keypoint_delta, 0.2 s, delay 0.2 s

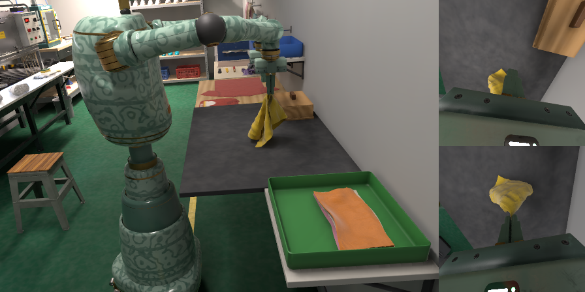R 166 368 1262, -1 100 -1, 100 1 1, 2. L 163 368 1448, 0 100 0, 100 0 1, 0. Base. Camera 583, -3 42 91, 100 7 0

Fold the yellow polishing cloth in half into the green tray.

R495486500504499500495499500 L500500500517499501481499500 B500500500
